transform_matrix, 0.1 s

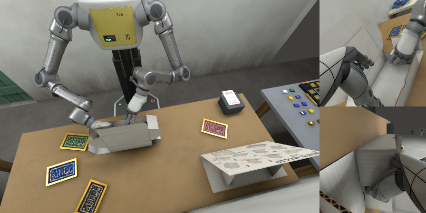R 622 -102 23, 71 22 -67, -25 97 6, 0, tips 17 43 134, 24 60 136, 6 56 135, -11 54 131. L 554 46 156, 7 -11 -99, -82 56 -12, 97, tips 10 5 134, 25 -108 136, 6 -110 135, -11 -111 132. Base. Camera 983 130 877, -55 8 -83, 14 99 0
right matrix: -0.659 -0.250 0.710 0.622 -0.126 0.967 0.223 -0.102 -0.742 0.058 -0.668 0.023; gripper: 0.000; thumb: 0.017 0.043 0.134; index: 0.024 0.060 0.136; middle: 0.006 0.056 0.135; ring: -0.011 0.054 0.131
left matrix: -0.566 -0.822 0.067 0.554 -0.823 0.558 -0.108 0.046 0.051 -0.116 -0.992 0.156; gripper: 0.097; thumb: 0.010 0.005 0.134; index: 0.025 -0.108 0.136; middle: 0.006 -0.110 0.135; ring: -0.011 -0.111 0.132
base: 0.000 0.000 0.000

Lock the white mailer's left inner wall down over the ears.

right matrix: -0.631 -0.257 0.732 0.621 -0.126 0.965 0.230 -0.103 -0.766 0.053 -0.641 0.010; thumb: 0.018 0.055 0.130; index: 0.023 0.052 0.133; middle: 0.006 0.054 0.134; ring: -0.011 0.052 0.130
left matrix: -0.647 -0.746 0.158 0.563 -0.761 0.620 -0.190 0.066 0.044 -0.243 -0.969 0.155; thumb: 0.009 0.007 0.133; index: 0.025 -0.109 0.136; middle: 0.006 -0.109 0.136; ring: -0.011 -0.109 0.132
